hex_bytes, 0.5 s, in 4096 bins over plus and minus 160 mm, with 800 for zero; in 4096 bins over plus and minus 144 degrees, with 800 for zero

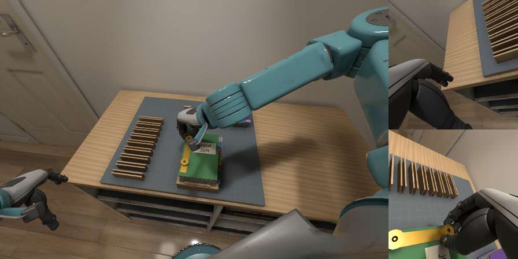R -15 392 290, 0 100 -1, -63 0 78, 13, tips 15 32 124, 24 62 125, 7 60 124. L -338 408 111, 3 100 -8, 39 -8 -92, 96, tips 15 12 123, 21 -106 124, 4 -106 125. Base. Head -23 50. Camera 510, 0 77 64, 100 0 0

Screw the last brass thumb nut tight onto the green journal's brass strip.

8107FE7FB800800AB6FFF812807807800800800800800800800800800800800800000800800800800800800800800800800800800800800
